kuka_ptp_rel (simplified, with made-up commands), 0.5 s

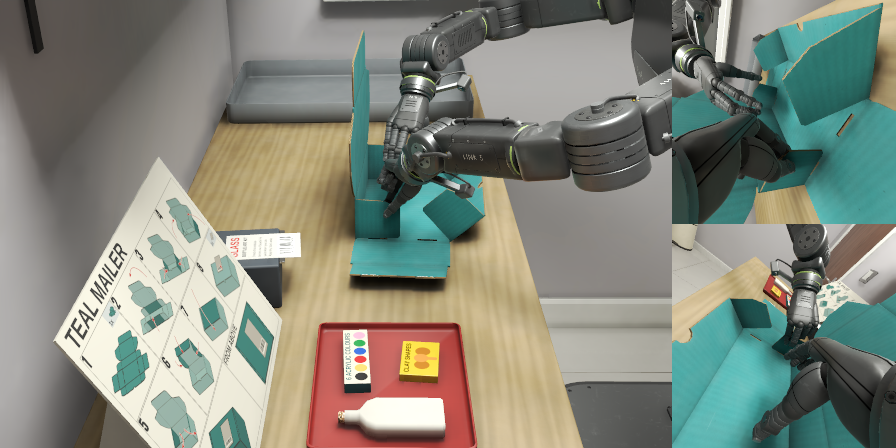R joints 71 38 -80 99 85 -49 -16, 517 -25 86, 4 9 -100, 32 94 10, 81, tips 13 -10 103, 18 89 104, 3 89 105, -10 90 103, -23 87 86. L joints 81 47 -101 99 92 -28 -57, 559 110 56, 49 -4 -87, 5 100 -1, 0, tips 11 -33 104, 18 -43 106, 5 -43 104, -9 -36 47, -18 -36 42. Torso joints 680. Camera 569 1424 719, 5 -88 -46, -100 -5 -3

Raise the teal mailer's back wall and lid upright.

R: PTP_REL {A1 -1.97, A2 7.59, A3 4.28, A4 6.00, A5 6.08, A6 2.74, A7 -4.70}
L: PTP_REL {A1 0.08, A2 -0.02, A3 -0.02, A4 -0.04, A5 0.05, A6 -0.27, A7 0.02}
L: SET_thumb({thumb_x 2.0, thumb_y -0.7, thumb_z -0.3})
